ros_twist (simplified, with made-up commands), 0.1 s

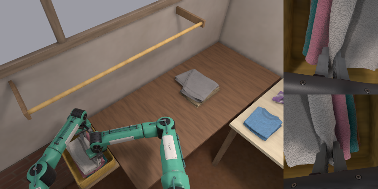R 556 -23 89, 4 19 -98, 21 -96 -18, 9. L 731 12 88, -10 15 -98, -22 96 17, 8. Base. Camera -35 -91 1258, 60 -25 -76, -43 -90 -4

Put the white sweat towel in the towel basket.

right_twist: {linear: {x: 0.002, y: 0.010, z: 0.000}, angular: {x: 0.00, y: 0.00, z: 0.00}}
right_gripper: {position: 0.006}
left_twist: {linear: {x: 0.002, y: 0.010, z: 0.000}, angular: {x: 0.00, y: 0.00, z: 0.00}}
left_gripper: {position: 0.004}
cmd_vel: {linear: {x: 0.000, y: 0.000}, angular: {z: 0.00}}
